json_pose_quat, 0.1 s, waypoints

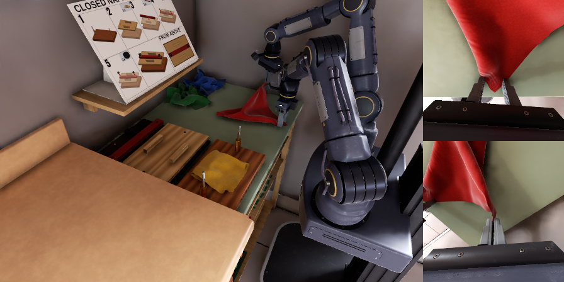R 456 -385 107, 1 -6 -100, 84 -54 4, 2. L 334 -242 13, 0 0 -100, -11 -99 0, 35. Base. Camera 161 797 680, 35 -71 -61, -89 -45 1
{"right": {"position": [0.456, -0.385, 0.107], "rotation": [0.027, 0.877, 0.480, -0.011], "gripper": 0.002}, "left": {"position": [0.334, -0.242, 0.013], "rotation": [0.001, 0.998, -0.057, 0.002], "gripper": 0.035}, "base": [0.000, 0.000, 0.000]}

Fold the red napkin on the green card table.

{"right": {"rotation": [0.025, 0.875, 0.484, -0.011], "gripper": 0.000}, "left": {"position": [0.334, -0.242, 0.012], "rotation": [-0.001, 0.998, -0.059, -0.001], "gripper": 0.033}}
